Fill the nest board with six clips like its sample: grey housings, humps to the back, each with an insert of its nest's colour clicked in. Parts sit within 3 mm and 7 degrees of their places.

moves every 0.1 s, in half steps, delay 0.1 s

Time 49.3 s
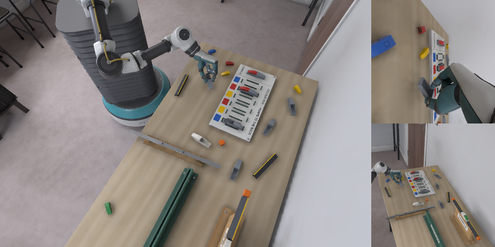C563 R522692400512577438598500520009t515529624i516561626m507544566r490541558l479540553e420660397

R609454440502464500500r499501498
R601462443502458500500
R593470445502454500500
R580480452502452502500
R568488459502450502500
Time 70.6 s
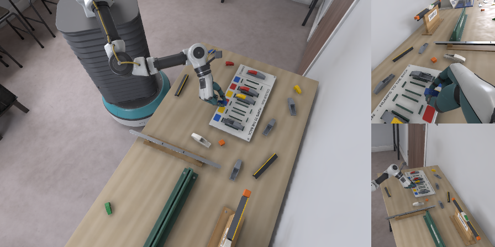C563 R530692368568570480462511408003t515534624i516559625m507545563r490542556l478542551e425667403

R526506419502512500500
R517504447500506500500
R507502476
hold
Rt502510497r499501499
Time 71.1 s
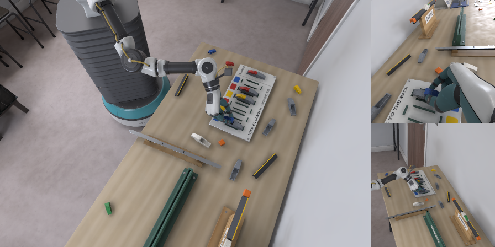C563 R534694352567570476455512412003t515534624i516559625m507545562r490542556l478542551e437668409

hold
R498496502500502498500
R500500502498506500500
R500508504498512500500
R502512504498510500500
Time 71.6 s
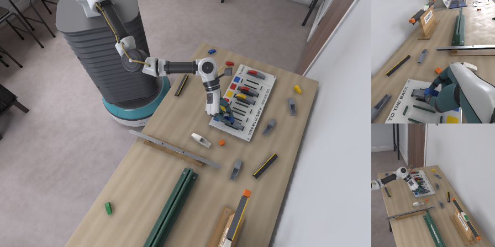C563 R535694352566570474453512413003t516534624i516559625m507545562r490543556l478542551e437668410

R502512502
R500504498498500500500
R496502496496500502500
R496500498492500504500
R498502502486500507500
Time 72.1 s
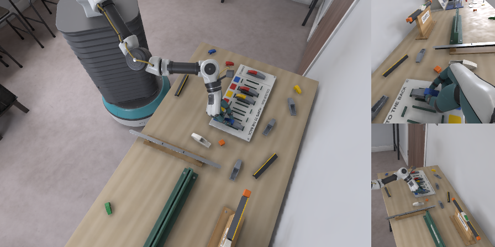C563 R535697351564570469450509414003t516534624i516559625m507545562r490543556l478542551e441671414

R500500506484500507500
R502500508486500507500
hold
R498496504496500500500
hold
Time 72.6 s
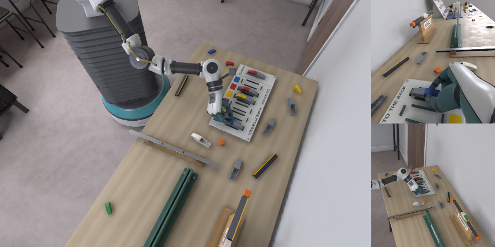C563 R536698352561570463449499414003t516534624i516559625m507545562r490543556l478542551e443672418

hold
hold
hold
R496496500
hold
hold
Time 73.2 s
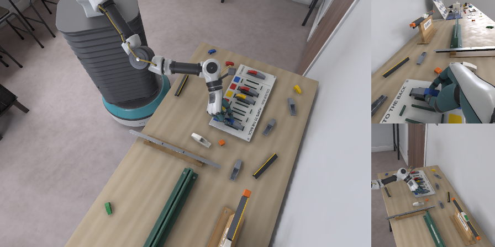C563 R536698352561570463449499414003t516534624i516559625m507545562r490543556l478542551e443673417

hold
Rt501506498i500494498
Rt500501500i500499500
Rt500498500i500502500
Rt500496500i500504500
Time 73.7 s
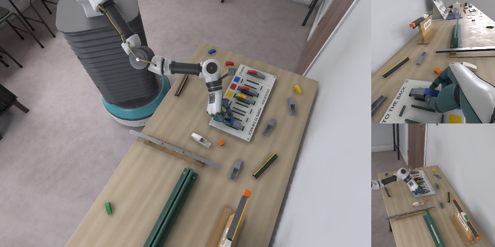C563 R535698352561570463449499414005t516533624i516561626m507545562r490543556l478542551e442673417

Rt500496500i500504500
Ri500504500m500500501r500500501l500500501
Rt500498500m500499505r500498504l501498503
Ri499501500m500499506r500499503l501497504
R496486502m500500506r500498506l500499503
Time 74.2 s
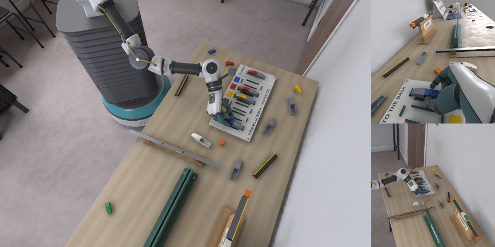C563 R535698352561570463449499414011t516529624i516566626m507544566r490541558l478541553e442673417

R496468502m500498504l500500502
R498454506500492502500m500499504r500500504
R507450520500472502500r500500502l501500502
R512458531500454504500m499501503r500500502
R512466535498442504500r500500502l500500502
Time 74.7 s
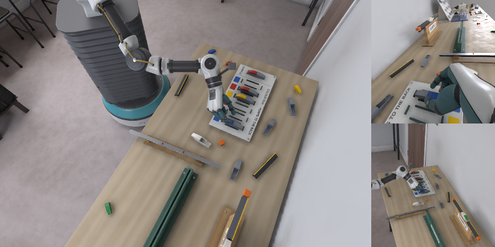C563 R537691354564570470459499409011t516528624i515566626m507542572r490540564l478540557e440671414

R512474533498440504500l500500502
R512478531500438504500m500501501
R514480531500438506500
R516482533500438506500
R516486535500442504500l501499501
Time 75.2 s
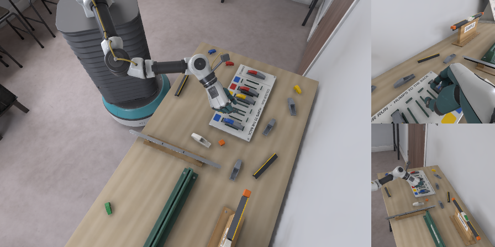C563 R540686363568573502507497400011t516528624i515566626m506544574r490540566l478540559e425658397

R516490535500454502500
R511492527500470502500
R505494516500484500500
R498494504500494500500
R496496500
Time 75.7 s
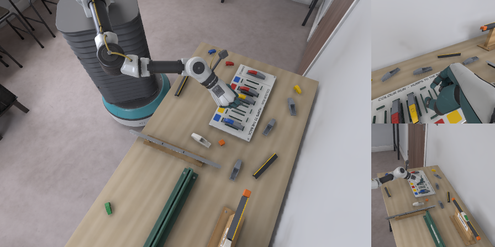C563 R544685370563574522535497406012t516528624i515566626m506544574r490540566l479539560e423648392

hold
hold
hold
B500496498
B500489495
B501479491
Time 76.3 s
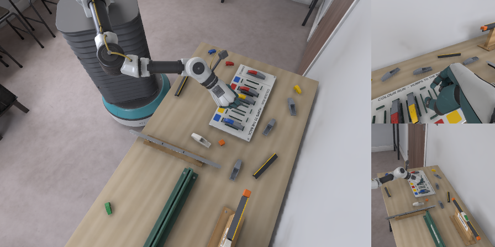C563 R544685369563575521535497406012t516528624i515566626m506544574r490540566l479539560e423648391

B501470487
R498500496 B501463483
B500457481
B501453479
B501450478
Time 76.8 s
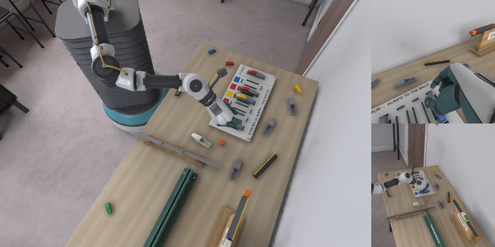C563 R540685342564575518530498404012t516528624i515566626m506544574r490540566l479539560e420647369

B501449477
B500450478
B500453479
B501457481
B501463483
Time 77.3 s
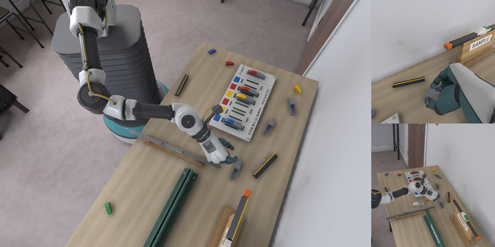C563 R533686309565575514523498403012t516528624i515566626m506544574r490540566l479539560e415647347

B501470486
B500479490
B500488495
hold
hold
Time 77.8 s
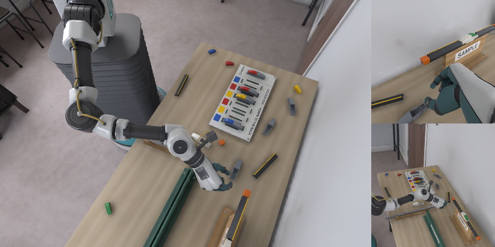C563 R527686289566574511519498402012t516528624i515566626m506544574r490540566l479539560e412647332

hold
hold
hold
hold
hold
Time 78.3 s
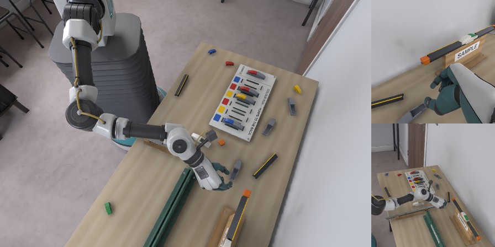C563 R527685290566575511519498402012t516528624i515566626m506544574r490540566l479539560e412647332

hold
R503496510500486502500
R509498516500472502500
R513504519500460504500
R513508519500454504500
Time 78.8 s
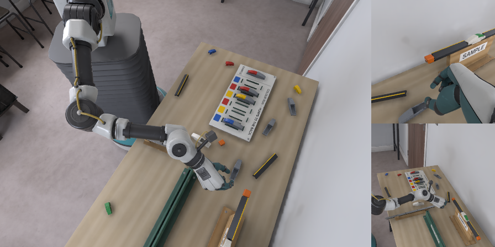C563 R528686292562576520533498406012t516528624i515566626m506544574r490540566l479539560e412647332

R515514519500452504500
R515516519498454504500
R515522521498456504500
R515524523498462504500
R513524521498470502500
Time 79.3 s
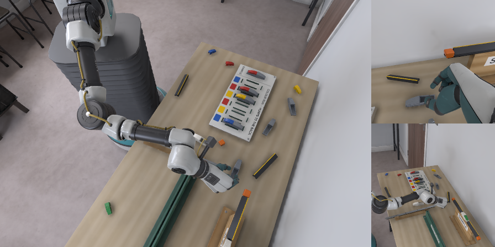C563 R532691296549577541564500423012t516528624i515566626m506544574r490540566l479539560e421653336

R507514516
R500504508498494500500
hold
hold
R504510510500500500500t500497500i500502499
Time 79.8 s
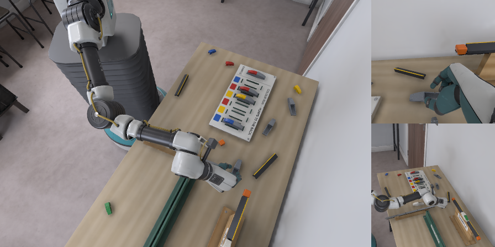C563 R534694298545578544570500428012t516528624i515566626m506544574r490540566l479539560e425655338

R513524517t500493500i500507499
R517534523i500506500
R517530521500500500500
R511522517
R507512514
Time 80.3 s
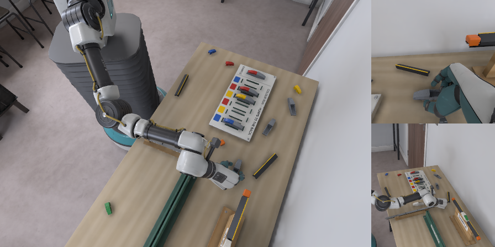C563 R537701302545578544570500428021t515522624i515572625m506544574r490540566l479539560e429660342

R502504508
R500500506
hold
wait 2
Rt500505500i500495500
hold
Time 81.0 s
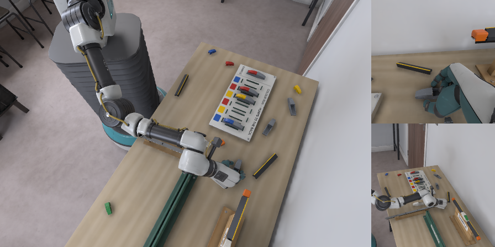C563 R538703303545578544570500428022t515522624i515572625m506544574r490540566l479539560e430662344

Ri500495500
Rt500503500i500495500
Rt500503500i500495500
Ri500495500
Rt499501500
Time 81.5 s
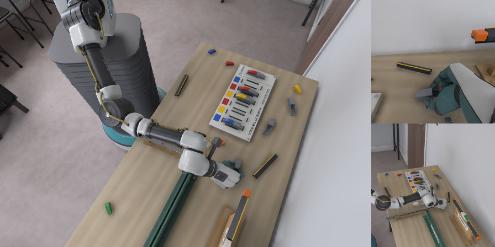C563 R538703303545578544570500428012t516527624i516565626m506544574r490540566l479539560e430662344

Rt499503499i500496498m500500499
Rt500508498i501492497m500500497r500500498l500500498
Rt501512497i501490497r500500497l501500497
R498494502m500500497r500500497
R498482502m500500497r500500497l501501497
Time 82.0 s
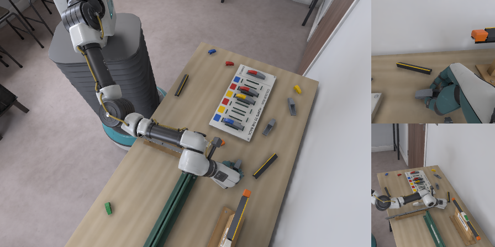C563 R538703303545578544570500428009t515529624i516561625m506544572r490540564l479539558e430662344

R496466504500502500500i502490497m500500497r500500497
R497452516500514502500m500500497r500500497l500500498
R498446532500526502500m500500497r500500497l500500498
R499446550498538502500
R501454566498546502500m500500497r500501497l500501498
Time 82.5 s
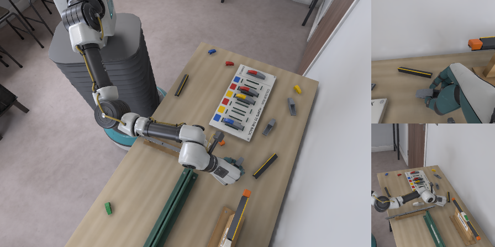C563 R538696305548578540564501423009t515529624i516561625m506544567r490540560l479540554e426661341

R504464578500552502500
R506472584500558502500i501491497m500500497l500501498
R506476588500560502500
R507482592498562502500m500501498r500501499l500501499
R509488594498562502500
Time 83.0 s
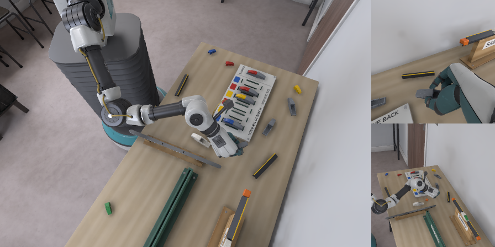C563 R540688321558580516526501404009t515529624i516561625m506544563r490541557l478541551e428674352

R509494596500562504500
R511498598500562504500r499502499
R511500598500562504500
R511506598500562506500
R511512596500560506500
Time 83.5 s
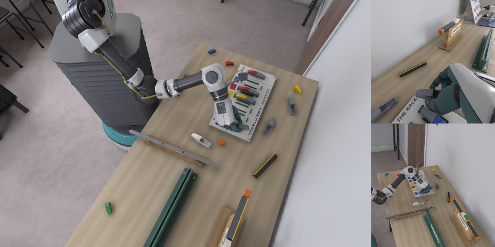C563 R542687342557581486475500403010t515529624i516561625m506545562r490543556l478542551e450685387

R511518592498558504500
R510522574498548502500
R507522550498536502500
R501514526500520502500
hold
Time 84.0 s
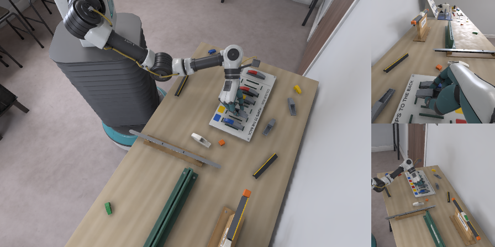C563 R545692360543582462436498424010t515529624i516561625m506545562r489543556l478542551e465676409

hold
R498496500
Rt502511497
hold
hold
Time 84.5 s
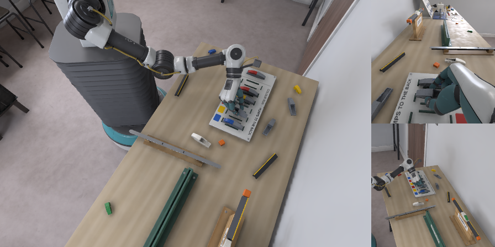C563 R545693360542582462435498424009t515529624i516561625m506545562r489543556l478542551e465676409

R500498502
hold
hold
hold
R496498498506492504500
R496502494512484509500
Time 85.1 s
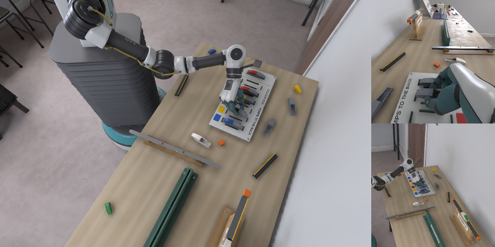C563 R545693360542582462435498424009t516529624i516561625m506545562r489543556l478542551e466676409

R496508492512486507500
R496514498
R498518502
R498516502
R502510500
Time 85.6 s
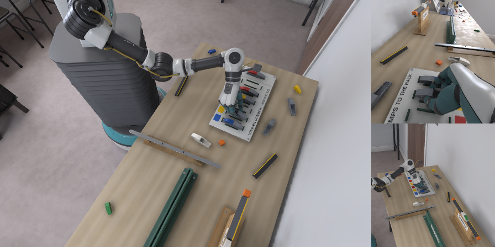C563 R545697360541586471441501420009t516529624i516561625m506545562r489543556l478542551e464677407

R504504498498500498500
R504502498496500492500
R500506500496500490500
R498504502496500492500
R498500502498500496500
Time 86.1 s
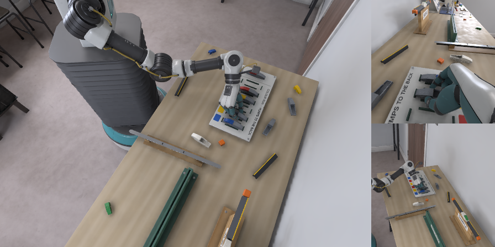C563 R545699359545584469441501420009t515530624i516562625m506545562r489543556l478542551e463679407

hold
hold
Rt501508498i501493498
Rt500503499i500497499
R500498500t500499500i500501500
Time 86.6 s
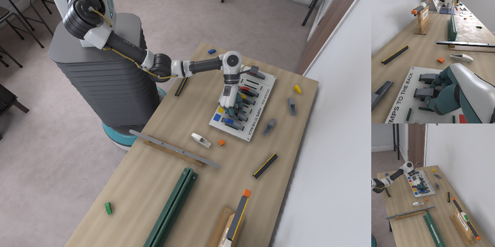C563 R545699359545583468441501420009t515530624i516562625m506545562r489543556l478542551e462679407

Rt500497500i500503500
Rt500497500
hold
R498492502i500501500
R498476502
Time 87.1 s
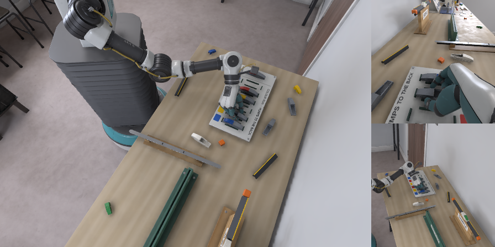C563 R546699359545583468441501420014t515526624i516565625m506545562r489543556l478542551e462679407

R500456498500496498500i500501500m500499502r500499501l500499501
R505440474500480496500i500502500m500499506
R511434447500460492500r500498506l501498505
R515438431499444488500t500499501m500499504r500499504l501499504
R515446431499436486500m500500502r500499507
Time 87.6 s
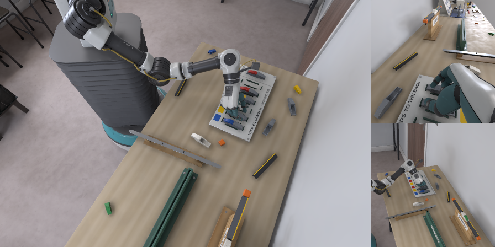C563 R548689353553582476455503411015t515526624i516568625m506544568r490541560l478540554e462679403

R515452433497432486500i499501500m500500502l501499504
R515456435497436486500m500500502r500499504l501499504
R515462439499446488500m500500502r500500502
R513470447499460490500m500500502
R508482468500478494500m500500502
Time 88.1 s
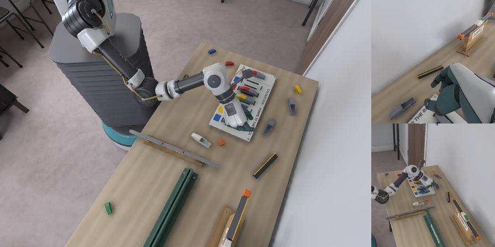C563 R552679338566575506504505400016t515525625i515569625m506543571r490540566l479539559e450681378

Rm500500502
Rm500500502
R498496502m500500502
hold
B499498502
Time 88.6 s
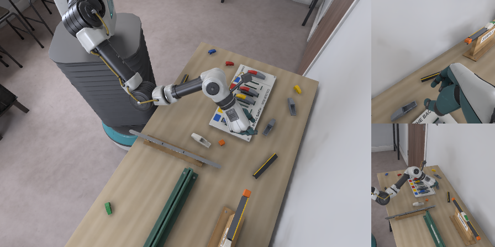C563 R553678335566574510510504401016t515525625i515569625m507543574r490541566l479539559e448679372

B495494508
B490487517
B484480526
B480473534
B476468540
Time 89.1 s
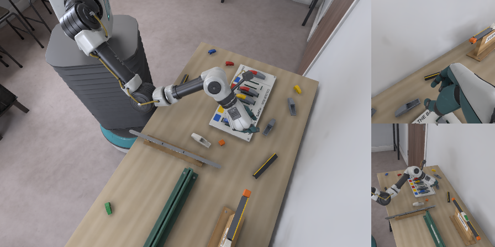C563 R555678338566574513515504401016t515525625i515569625m507543574r490541566l479539559e448679369

B474464545
B472462548
B471461549
B472462548
B474465544
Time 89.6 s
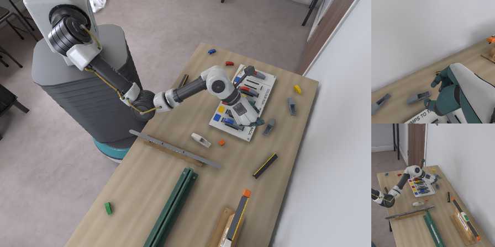C563 R560678346563574524531504405016t515525625i515569625m507543574r490541566l479539559e449679360

B477469540
B480473534
B485480526
B490487516
B496494508
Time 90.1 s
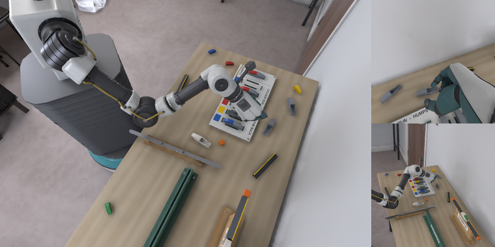C563 R563678353559574531542504410016t515525625i515569625m507543574r490541566l479539559e452679354

hold
hold
hold
hold
hold
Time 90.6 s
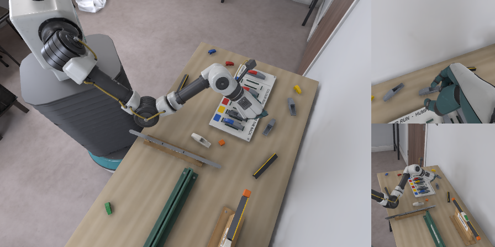C563 R563678354559574532543504410016t515525625i515569625m507543574r490541566l479539559e452679353

hold
hold
hold
R507506488500488498500
R517518473502476496500
R524532459502462492500
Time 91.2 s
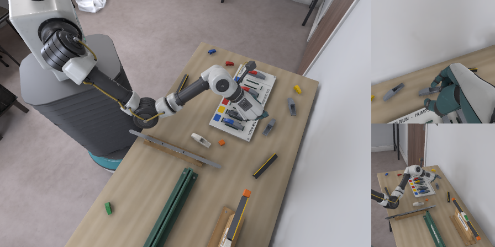C563 R565680352557574536549504413016t515525625i515569625m507543574r490541566l479539559e451678348

R526540459501456490500
R528548459501452490500
R528554459503452490500
R524550463504464492500
R518542469502478494500
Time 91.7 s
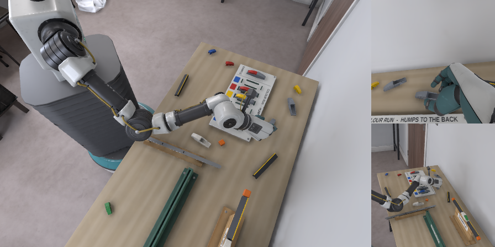C563 R571692343546569556577501436016t515525625i515569625m507543574r490541566l479539559e449672335

R509522486500490496500
hold
R496496500
hold
hold
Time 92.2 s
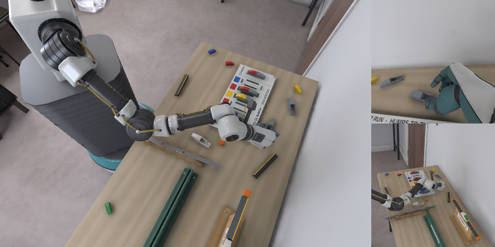C563 R572695341544568558580500440016t515525625i515569625m507543574r490541566l479539559e450672336

R507510512t500496500i500503500
R513522523500498500500
R518532531i500503500
R515526529
R511520523
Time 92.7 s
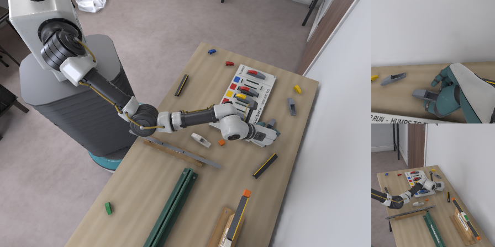C563 R575700344544568559580500440022t515521625i515572625m507543574r490541566l479539559e453672340

R507510516
R502504508500500500500
hold
R498498502
hold
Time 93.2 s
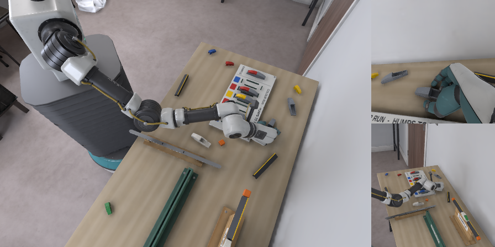C563 R577703347543568559580500441022t515521625i515573625m507543574r490541566l479539559e455672345

hold
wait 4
R494494502
hold
hold
hold
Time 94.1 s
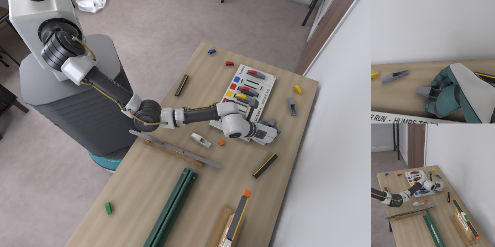C563 R577703347543568559580500441022t515521625i515573625m507543574r490541566l479539559e455672345

Rt500506500i500496500
hold
Rt500506500i500496500
Rt500505500i500496500
Rt500505500i500496500
Rt500505500i500496500
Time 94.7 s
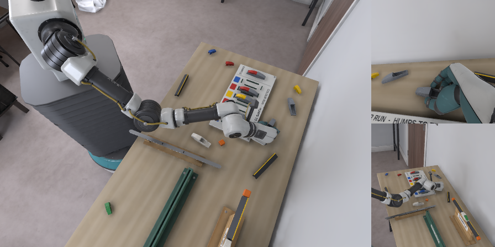C563 R577703347543568559580500441011t515529625i515567625m507543574r490541566l479539559e455672345

Rt500505500i500496500
Rt500503499i500497499
Rt500507497i501493498m500500498r500500498l500501499
Rt501511496i502489497m500500497r500500497l501500497
R498492500m500500497r500500497l501500497
R498480500i501489497m500500497r500500497l501500497
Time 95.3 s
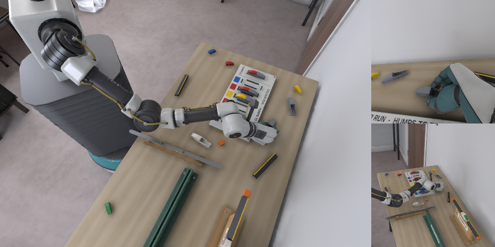C563 R577703347543568559580500441008t515532624i515565625m507543572r490541564l479539558e455672345

R494464502500502500500i501489497m500500497r500500497
R485448511500518502500m500500497r500500497l500500498
R473436521498536502500
R462440534498552502500m500500497r500501497l500501498
R454450540498560502500
